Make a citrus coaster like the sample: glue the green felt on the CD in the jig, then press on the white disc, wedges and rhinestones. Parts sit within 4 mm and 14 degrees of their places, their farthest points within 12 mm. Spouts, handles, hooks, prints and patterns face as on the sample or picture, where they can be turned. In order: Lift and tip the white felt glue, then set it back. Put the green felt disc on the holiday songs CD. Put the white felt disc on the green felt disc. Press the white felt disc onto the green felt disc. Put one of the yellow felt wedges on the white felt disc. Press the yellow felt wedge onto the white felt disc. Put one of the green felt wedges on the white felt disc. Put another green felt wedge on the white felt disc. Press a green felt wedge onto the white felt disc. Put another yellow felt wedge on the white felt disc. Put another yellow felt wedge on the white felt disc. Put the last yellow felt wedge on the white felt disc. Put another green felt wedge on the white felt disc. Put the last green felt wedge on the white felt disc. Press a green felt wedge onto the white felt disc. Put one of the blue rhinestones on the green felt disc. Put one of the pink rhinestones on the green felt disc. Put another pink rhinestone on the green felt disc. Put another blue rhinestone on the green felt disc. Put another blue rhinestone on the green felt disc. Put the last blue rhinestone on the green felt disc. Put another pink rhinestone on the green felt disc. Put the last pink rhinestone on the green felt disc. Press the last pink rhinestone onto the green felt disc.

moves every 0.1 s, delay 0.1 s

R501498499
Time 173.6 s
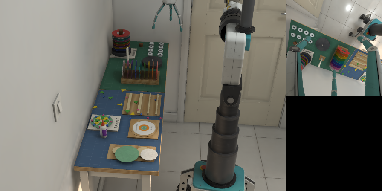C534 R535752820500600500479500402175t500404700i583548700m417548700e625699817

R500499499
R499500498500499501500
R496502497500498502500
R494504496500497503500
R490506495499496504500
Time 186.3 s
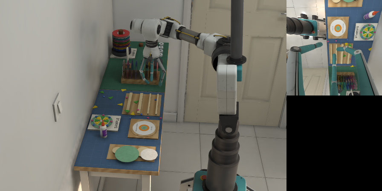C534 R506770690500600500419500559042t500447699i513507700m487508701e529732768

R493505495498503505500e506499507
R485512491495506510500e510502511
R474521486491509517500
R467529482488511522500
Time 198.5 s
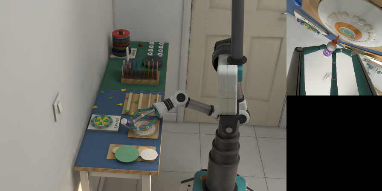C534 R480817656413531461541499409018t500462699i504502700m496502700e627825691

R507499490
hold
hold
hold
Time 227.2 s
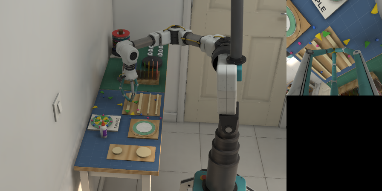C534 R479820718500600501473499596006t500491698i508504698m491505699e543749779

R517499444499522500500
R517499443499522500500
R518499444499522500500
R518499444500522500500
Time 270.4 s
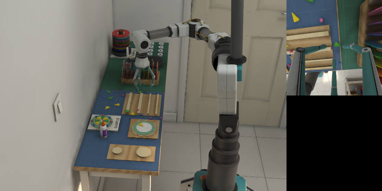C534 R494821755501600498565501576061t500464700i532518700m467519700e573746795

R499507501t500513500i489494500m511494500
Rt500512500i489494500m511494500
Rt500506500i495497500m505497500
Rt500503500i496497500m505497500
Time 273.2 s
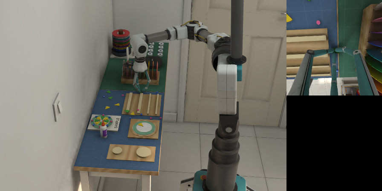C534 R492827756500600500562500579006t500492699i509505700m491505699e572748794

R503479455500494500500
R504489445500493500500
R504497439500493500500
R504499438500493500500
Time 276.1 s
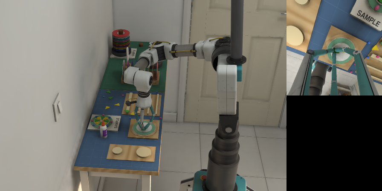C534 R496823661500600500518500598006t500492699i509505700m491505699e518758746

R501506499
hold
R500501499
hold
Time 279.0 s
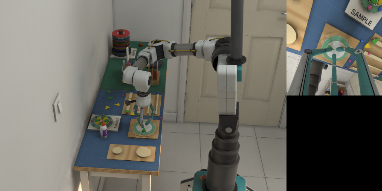C534 R495820666501600509519491598018t500484700i513508699m486507699e517754744

R473496550497540503500
R471498553497542503500
R471498552497542503500
R472498551497542503500
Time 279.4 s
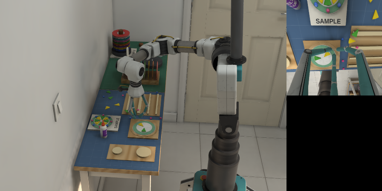C534 R486819684501600505563496577019t500484700i514508699m486508699e524754757

R473498548497539502500
R476498542497535502500
R483502529498525501500
R491505517500514501500
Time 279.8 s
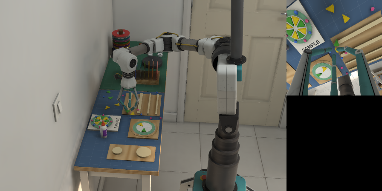C534 R476819701500600500592500539019t500484700i514508699m486508699e532754768

R497505506501506500500
hold
hold
R501499499
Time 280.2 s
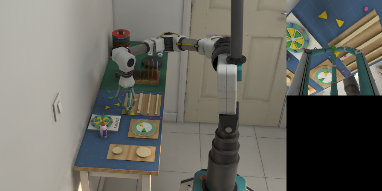C534 R474821704500600500595500531019t500484700i514508699m486508699e534755769

hold
R501500499
R501505499
R501511499
R500513499
R500511499
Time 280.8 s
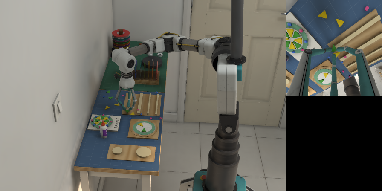C534 R474823704500600500595500531019t500484700i514508699m486508699e534756769

hold
R501502499
hold
hold
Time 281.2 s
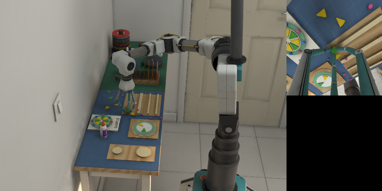C534 R474826704500600500595500531019t500484700i514508699m486508699e535757769

hold
Rt500505500i496498500m504498500
hold
Rt500505500
Rt500500499i496498500m500501500
Rt500504499i497498499m504498499
Rt500505498i496498498m505497498
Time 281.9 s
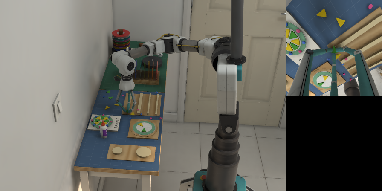C534 R474826704500600500595500531013t500487700i510506700m488507699e535757769

Rt500504499
Rt500503499
hold
Ri498499500
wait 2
R501490499
R503482496499499500500
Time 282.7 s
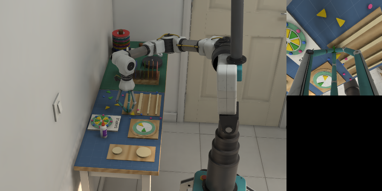C534 R474826704500600500595500531007t500491699i508505699m491505698e535757769

R515480481499493501500
R529486465500487500500
R538493453501482500500
R541497450501480500500
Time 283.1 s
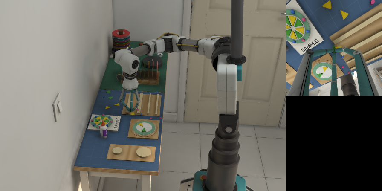C534 R481820696500600500591501541007t500491699i508505699m491505698e534756768

R542499450500480500500
R542500451500480499500
R540500453500481499500
R536500457500483499500e484503477
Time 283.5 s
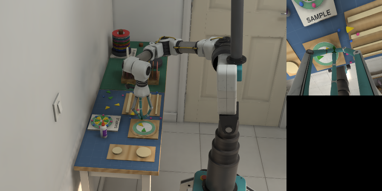C534 R495820678499600500578500562007t500491699i508505699m491505698e528758761

R526503469499488500500
R516506481499493500500
R507506492
hold
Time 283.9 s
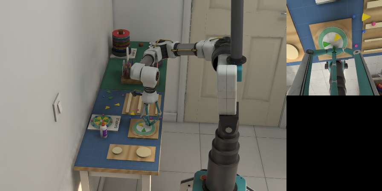C534 R504822668499600500569501573006t500491699i508505699m491505698e523759754

hold
hold
R501500499500498500500
R501502499501495500500
R501504499501494500500
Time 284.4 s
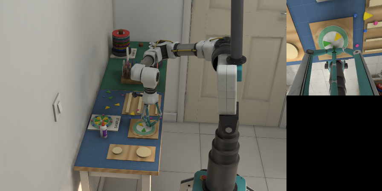C534 R504822667500600499568501573006t500491699i508505699m491505698e523760754

R501505499501494500500
R501505499500496500500
R501506499500497500500
hold
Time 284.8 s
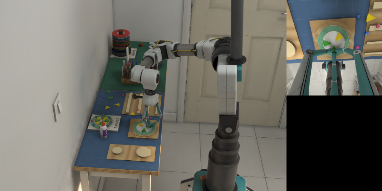C534 R504824667500600500562500578006t500491699i508505699m491505698e523760753

R501502499
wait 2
Rt500501500i499499499m501499500
Rt500499500i501500500m499501500
Rt500496501i503501501m497502501
Rt500495501i504502501
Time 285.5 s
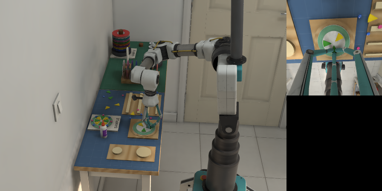C534 R504825667500600500561500579007t500491699i509505699m491505698e523761753

Rt500495501
Rt500497501
R500497499t500499500
R498494499500500501500
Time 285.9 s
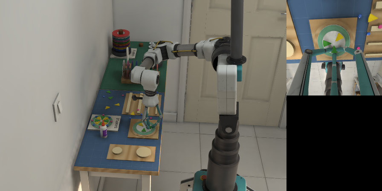C534 R504826667500600500561500579015t500486700i512507699m489506699e523761753

R495493499501500504500
R492495500501500508500
R492498500501500508500t500501500
R494503500501500506500
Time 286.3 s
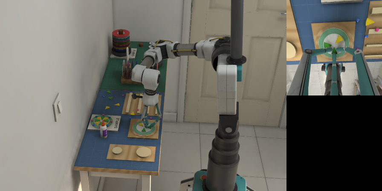C534 R502824668494600501561503579015t500485699i512507699m489506699e523759753

R497505500
hold
R500499499m499501501
R500494499
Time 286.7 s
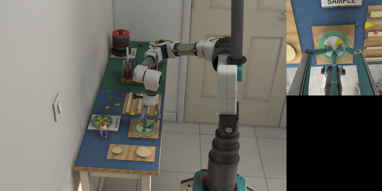C534 R500825668490600502561505579014t500486699i512507699m489506699e523759754

R500492499m498501501
Rm499500500
hold
Rm501500500
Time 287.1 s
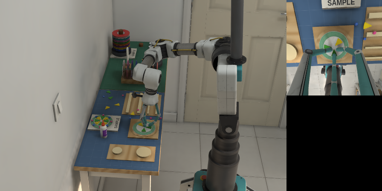C534 R500823668490600502561505579016t500486699i512507699m487507699e523758754

R501499499
hold
R500496500t500498500i501501500m498501500
R499490503501498500500
R493488512502494499500i501501500
R485492524503488497500
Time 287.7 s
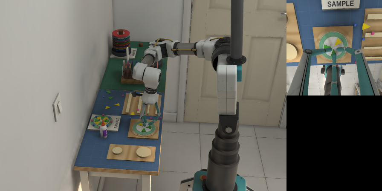C534 R500821669490600502560504580018t500485699i513508700m486508700e523757754

R477497535504484495500
R473500540504482495500
R473500541505481495500
R473499541505480495500
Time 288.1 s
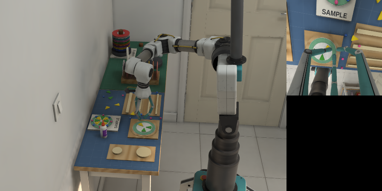C534 R492820682495600505543497590019t500484699i513508700m486508700e526753760

R475500539504481495500
R477501536503483495500
R482504528503487497500
R489507517502492498500
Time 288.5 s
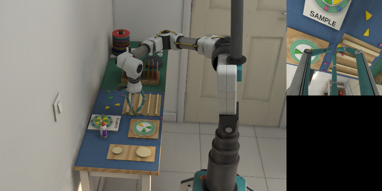C534 R483821697500600509521491597019t500484699i514508700m486508700e529750765

R496508507501496499500
hold
hold
hold
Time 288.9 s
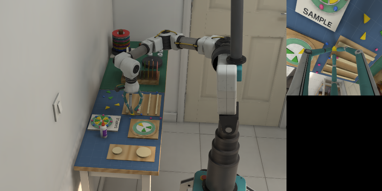C534 R481823700502599510515490598019t500484699i514508700m486508700e530750766

R501506499501500501500
R500512500
R501514500
R501511500
R501506500
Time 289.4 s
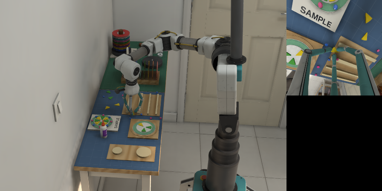C534 R481827700501599511516489598019t500484699i514508700m486508700e530751766

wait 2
Ri502500500
hold
Rt500503500i499498500m501499500
Rt500505500i497498500m503498500
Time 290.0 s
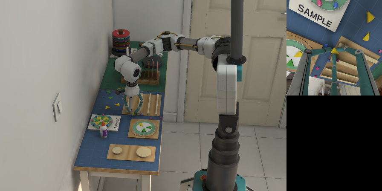C534 R481829701501599511516489598018t500484699i512508699m487508699e530752766

Rt500505500
Rt500505500i497498500m503498500
Rt500501500i499499500m501499500
Rt500503499i496497499m504498499
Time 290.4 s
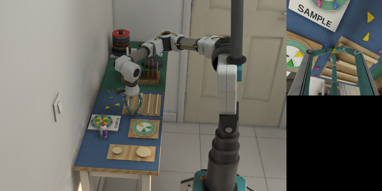C534 R481828701501599511516489598010t500490699i510506699m489507699e530752766

hold
Rt500504498i495497498m505497498
Rt500504499i496497499
Ri497498499
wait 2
R501490498
R501481496500501500500
R504475486499507501500i497498499
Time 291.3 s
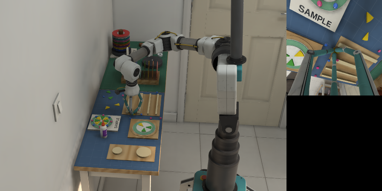C534 R481827700501599511516489598003t500493699i507504698m492505698e530752766

R508478474498514502500t500501500i498499500m501499500
R510486464498519502500t500500501i501501501m498501502
R511493460497522502500t500503501i498499501m500500502
R511498459497522502500m502499501
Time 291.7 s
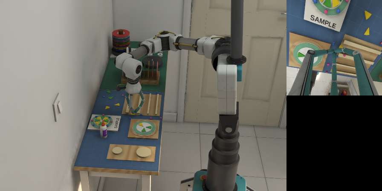C534 R483820691500600509533492594003t500494699i507504699m492505699e527750763

R512499459497523502500t500503500i497498500m504498500
R510500463497520501500i496497500m504497500
R507500476498513500500m504497500
Rt500506498i495496498m505497498
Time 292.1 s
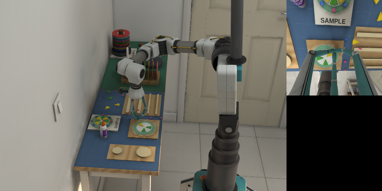C534 R487820677500600505557496582000t500495700i505504700m494504700e522754755

Ri495496497m506497497
Ri494496497
R500499501500499500500t500505498i495497498m505497498
R497498509499491502500t500495499i503501499m496502499
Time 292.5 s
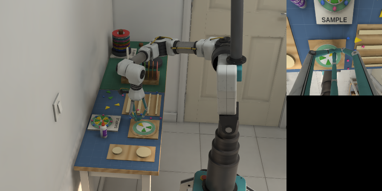C534 R487820676501600504559496581000t500496700i505503700m495504700e522754754

R492498520497482504500t500477500i519510500m481511500
R486497534495471506500t500468500i529516500m472516500
R483496543494464508500t500471500i526515500m475514500
R482496546495461509500
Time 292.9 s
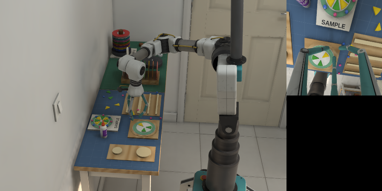C534 R483820684495600500537502593050t500468700i527516700m473516700e527753761

R483497542496463509500
R487501530498473507500
R491505517499484505500
R496505506
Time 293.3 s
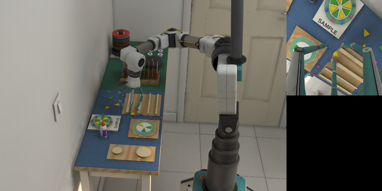C534 R477820698487599491496509600070t500459700i536521699m464521699e539751775

R499502501500497501500
hold
hold
hold
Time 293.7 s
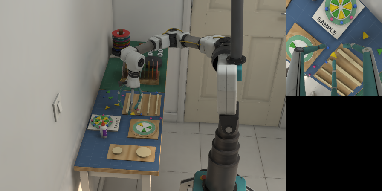C534 R476821699486598490491509599070t500459700i536521699m464521699e541752776

R500506498
R499512497
R498515497
R498511497
R500506498
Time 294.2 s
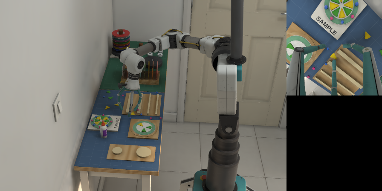C534 R476825698486598490492509599070t500459700i536521699m464521699e541754776

R500502498
R497500496
R493499493
R490499492
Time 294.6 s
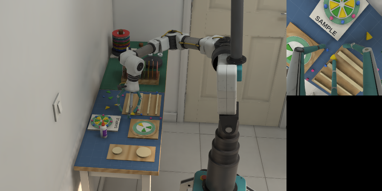C534 R475826698486598490492509599070t500459700i536521699m464521699e540755775

R490499492
R492499493
R493499493
R494500494
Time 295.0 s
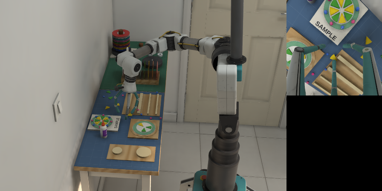C534 R471826695486599490492509599070t500459700i536521699m464521699e537755772

R494501495m500500501
R494502495m501500501
R494502494
R494502494
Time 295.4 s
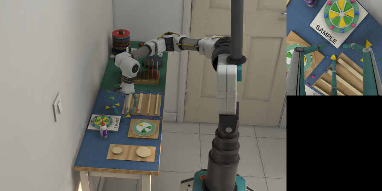C534 R469827694486599490492509599071t500459700i536521699m462521700e535755770

R493503494m505499500
R492503493m507497500
R491503492m510496500
R493501494m510496500
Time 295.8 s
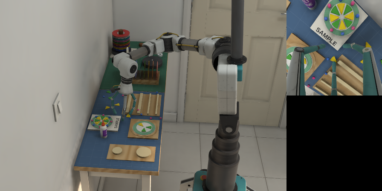C534 R467827692487599491492508599074t500459700i536521699m458523699e533755767

R498497497m506498500
R501491500m501499500
R503487501m497501500
R503485501
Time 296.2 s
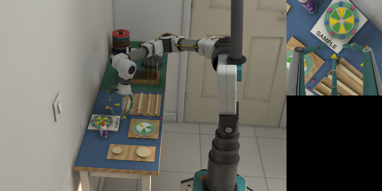C534 R465826691486599490492509599067t500459700i536521699m468519699e532755767

R502487500m497501500
R501491500
hold
R501498499
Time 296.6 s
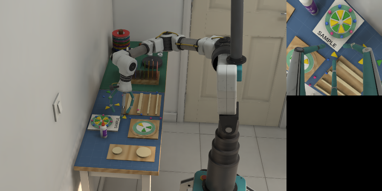C534 R466822691486598490492509599070t500459700i536521699m465520699e532753768

hold
hold
R501495499
R501490499
R501488499
